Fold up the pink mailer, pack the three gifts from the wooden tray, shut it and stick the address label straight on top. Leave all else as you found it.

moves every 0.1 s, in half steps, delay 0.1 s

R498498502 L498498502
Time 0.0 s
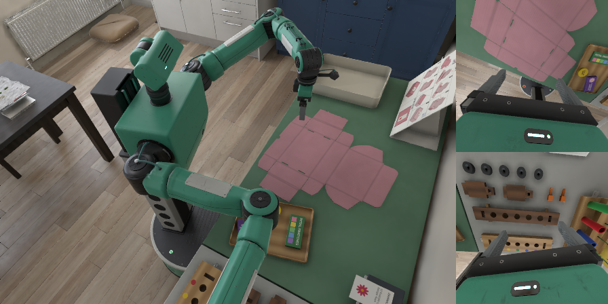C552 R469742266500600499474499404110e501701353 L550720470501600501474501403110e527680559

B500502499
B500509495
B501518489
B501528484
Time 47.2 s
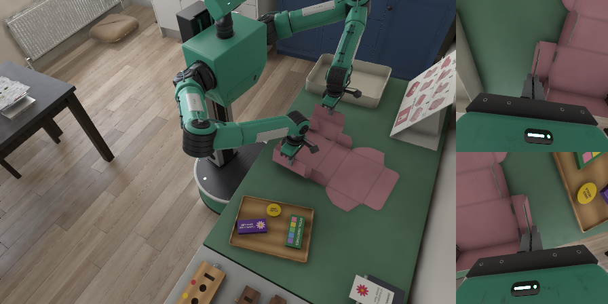C552 R536764438494599492438490422002e460680406 L587763503506599509438511422002e618681581

R533484546495500505500e562482526 L465484455505500497500
R520492531 L477492472
R507496514500498500500 L490500490
L496502499498500502500
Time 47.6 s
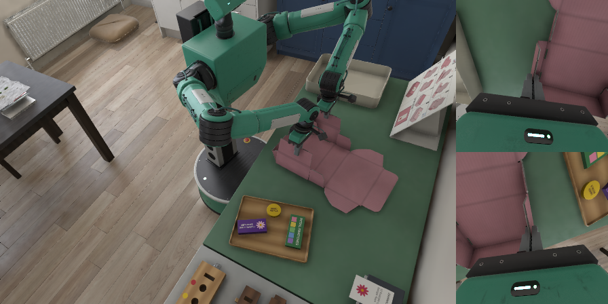C552 R543761446490599488438484423002e472675411 L581759494510599513438516423002e614677568

hold
hold
hold
hold
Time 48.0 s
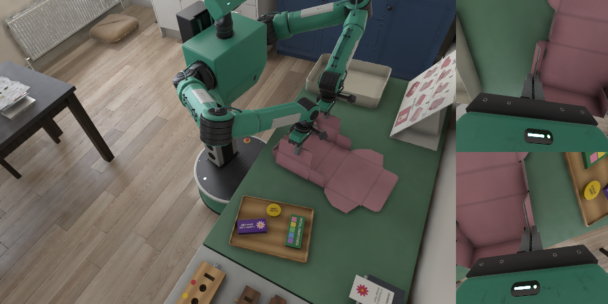C552 R543761447490599488438484423002e472675411 L581759494510599513438516423002e614677567

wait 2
R496500499 L501504504
R483502482505500497500 L514508520495500503500
R471508465507500495500 L527512537493500505500
R464514457508500493500 L533518546492500507500
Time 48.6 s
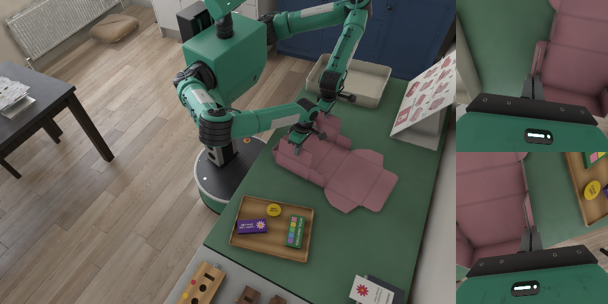C552 R542761445491599488438485423002e470676410 L582760495509599512438515423002e615678570

R464520461508500493538 L531522544492500507538
R469528466510500494500 L528524539490500506500
R474528470510500492540 L524524532490500508540e509522559
R477520472512500490540 L520520529488500510540e507524561
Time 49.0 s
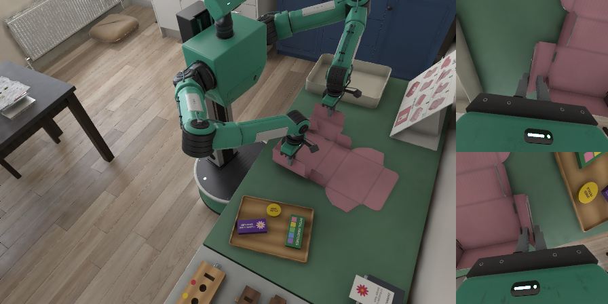C552 R535766437496600495438493422023e456681405 L588764504504600505438507422029e619683585

R478506477513500488528 L517508524488500510522e504522556
R487458487508506492500e456490496 L511474517490500506500e498502545
R492416498503514495500e468464505 L505440507497500503495e495482523
R497422514502532492500e474466507 L503432495508500510500e496474491
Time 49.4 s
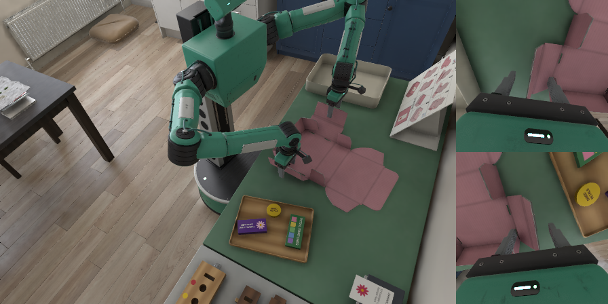C552 R531765432503600503437504423070e445684402 L593765509498600498437497422070e620686597

R496458526505552489497e479484503 L502448482517500518493
R500484529505562485500e483492502 L501472469523502526500
R502492529505564485500 L500492463526502530493
R499494531505562485500 L500502463528500533500
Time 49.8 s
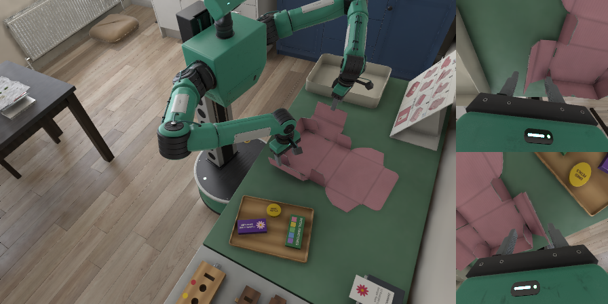C552 R531754435510599503419510443067e439679403 L593755506489599505438497422058e619682592

R499494533505562485500 L500502463528500533492
R499494533505564485500 L498502463528502531500
R499496531505564485497e507488504 L500504461528502531494
R500496529503564484500 L506510456526500530500
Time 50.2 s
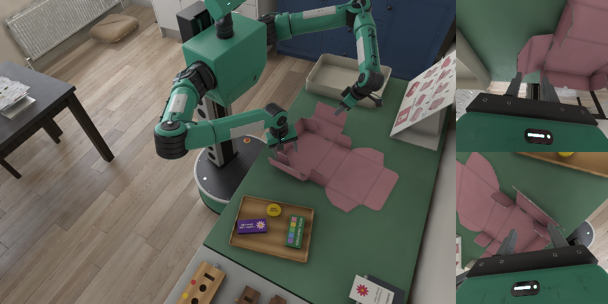C552 R531753442523597498403523491067e437678404 L593755497463589528438499422043e618688574

R500496529503564484500 L513518452523500528500
R499500531505564485500 L521532449515500516500
R499510531505562485500 L530542449507500506500e471538418
R503538531505550489500e553510501 L534546450
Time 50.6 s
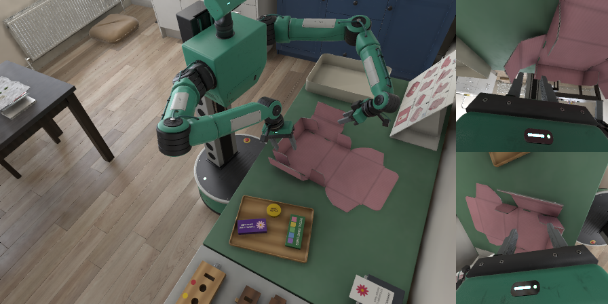C552 R531753447530595490410532531064e441675404 L595758488448575541438499422037e614697555

R508562530504536491497 L531546454
R506548520501520494500 L521530472
hold
R497498503 L500498502
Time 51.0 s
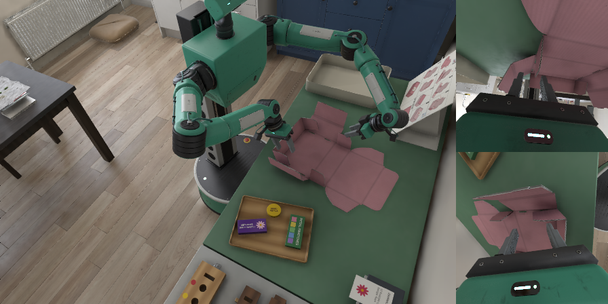C552 R533763453533593482429537559061e451679404 L602768477447573542438500422037e609704543

hold
hold
hold
hold
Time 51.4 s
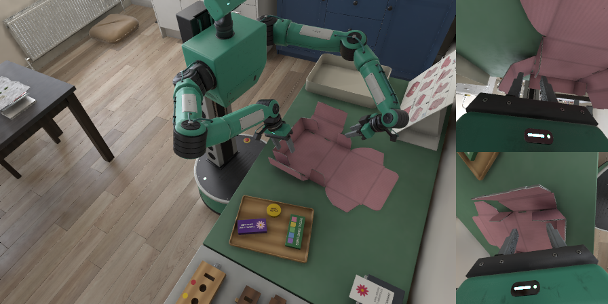C552 R532763454534592481429538559061e451680404 L602768477448574542438500422037e609704543

hold
hold
hold
R499514494502500500500 L501524496
R499528485 L500550490498500500500
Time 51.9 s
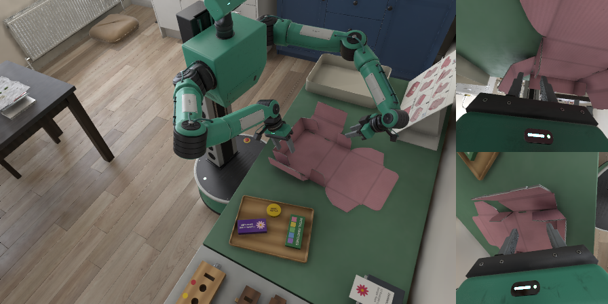C552 R533763453533592481429538559061e451680404 L602768477448574542438500422037e609704543

R503528484 L499566487498500502500
R508520490 L499558487498500502463
R514514491 L499536494
R518516492
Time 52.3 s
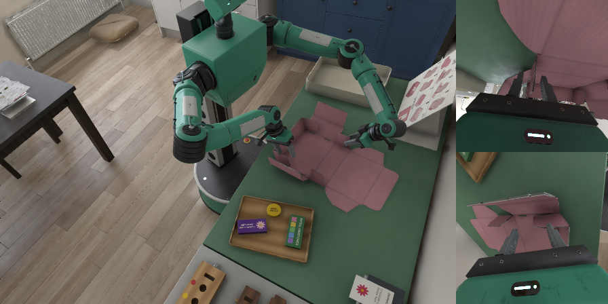C552 R534768450533593482429537560060e451683403 L602780474447574541438499422033e606712538

R521520490 L500500502
R521522490500502500500e524510503 L497498503497500495500
R511518496 L492490507486500479500e523458534
R502512502 L487482512474500461500e538426568
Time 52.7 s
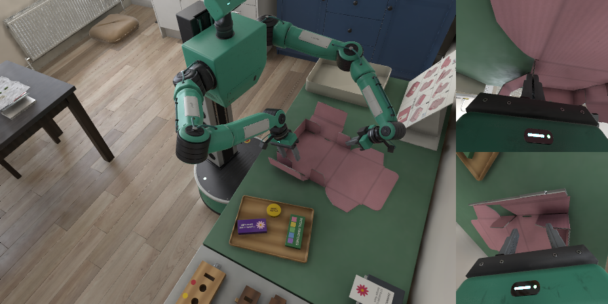C552 R538770447533593482429537560060e453684403 L602781474447575541438499422002e606713538

L480476518464500451500e542412587
L477476520458500448500e534418587
L473482521457500445500e523424581
L471488522457502445500e512430566
